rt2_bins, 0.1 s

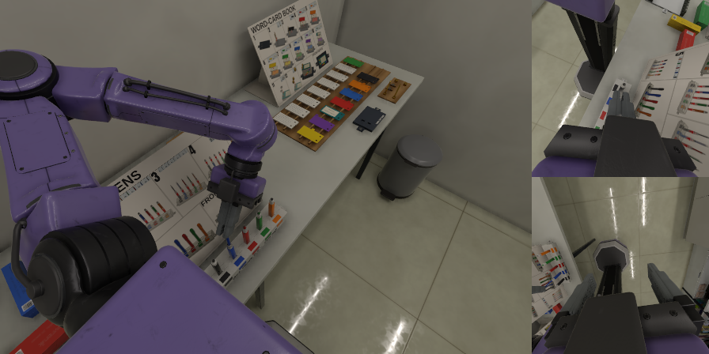R 380 -188 416, 0 0 -100, 0 -100 0, 94. L 237 236 197, -62 -11 -78, -19 98 1, 4. Base. Head 36 54. Camera 109 43 672, 48 35 -81, 59 -81 0

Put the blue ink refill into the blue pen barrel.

0 128 128 128 128 128 128 0 128 128 119 128 128 128 254 128 128 128 128 128
